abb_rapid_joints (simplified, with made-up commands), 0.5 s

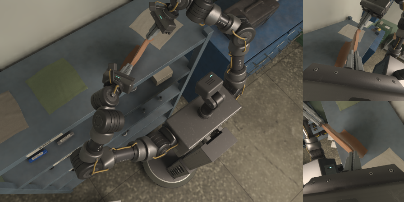R joints 160 2 -116 59 -31 79 -55, 426 64 141, 11 56 -82, 98 -19 0, 2. L joints 155 57 -78 104 -63 46 -55, 356 222 140, 44 -79 -43, -87 -49 0, 2. Torso joints 946. Camera -33 485 1009, 24 -27 -93, -61 -79 7
T_ROB_R: MoveAbsJ [160.4,2.1,-115.9,59.3,-31.2,78.6,-54.6], v10, fine, tool0;
T_ROB_R: g_MoveTo 1.9;
T_ROB_L: MoveAbsJ [154.9,57.2,-78.4,103.6,-63.5,45.9,-54.8], v10, fine, tool0;
T_ROB_L: g_MoveTo 2.5;
Set_torso [945.7];

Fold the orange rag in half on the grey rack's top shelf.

T_ROB_R: MoveAbsJ [160.3,-7.6,-124.0,35.0,-27.2,96.5,-52.9], v200, fine, tool0;
T_ROB_R: g_MoveTo 2.9;
T_ROB_L: MoveAbsJ [158.8,51.3,-78.7,89.7,-70.2,49.5,-62.3], v150, fine, tool0;
T_ROB_L: g_MoveTo 4.3;
Set_torso [944.9];
